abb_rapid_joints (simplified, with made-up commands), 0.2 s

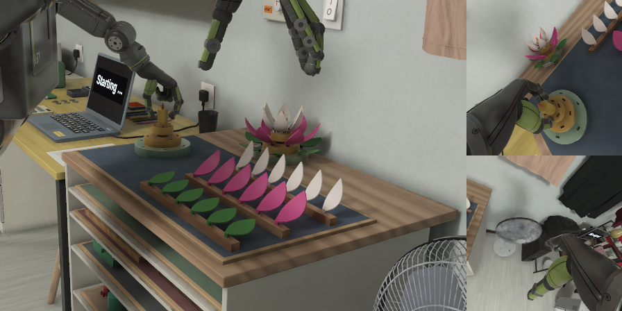R joints 80 79 -44 114 -98 93 -149, 421 -379 387, 0 -1 -100, 100 0 0, 96, tips 15 -12 123, 21 106 124, 4 106 125, -13 107 122, -28 104 102. L joints 65 115 -98 120 61 -25 34, 285 513 110, -1 -1 -100, -98 -19 1, 37, tips 15 -21 124, 24 -73 125, 6 -73 126, -10 -40 66, -21 -39 59. Torso joints 456. Base. Camera 334 -1086 493, 9 95 -29, 100 -8 4
T_ROB_R: MoveAbsJ [80.1,79.0,-43.8,113.9,-97.8,93.1,-149.0], v10, fine, tool0;
T_ROB_R: g_MoveTo 96.0;
T_ROB_R: Set_thumb [14.9,-12.0,123.1];
T_ROB_R: Set_index [21.1,105.6,124.2];
T_ROB_R: Set_middle [3.9,106.3,125.3];
T_ROB_R: Set_ring [-12.5,106.7,121.6];
T_ROB_R: Set_little [-28.2,104.4,102.2];
T_ROB_L: MoveAbsJ [65.0,115.4,-97.5,120.0,61.0,-25.0,34.4], v10, fine, tool0;
T_ROB_L: g_MoveTo 36.9;
T_ROB_L: Set_thumb [15.0,-21.0,124.3];
T_ROB_L: Set_index [24.0,-73.1,125.5];
T_ROB_L: Set_middle [6.4,-72.6,125.7];
T_ROB_L: Set_ring [-9.9,-40.1,65.9];
T_ROB_L: Set_little [-21.5,-38.6,59.3];
Set_torso [455.6];
Set_base [0.0,0.0,0.0];

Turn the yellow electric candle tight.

T_ROB_R: MoveAbsJ [80.0,79.0,-43.9,114.0,-97.8,93.0,-148.9], v10, fine, tool0;
T_ROB_L: MoveAbsJ [73.1,114.9,-102.6,123.7,46.5,-36.1,56.1], v200, fine, tool0;
T_ROB_L: g_MoveTo 36.3;
T_ROB_L: Set_thumb [15.0,-20.6,124.3];
T_ROB_L: Set_index [23.9,-72.7,125.0];
T_ROB_L: Set_ring [-9.9,-40.2,65.8];
T_ROB_L: Set_little [-21.2,-38.7,59.3];
Set_base [-0.1,0.1,0.0];
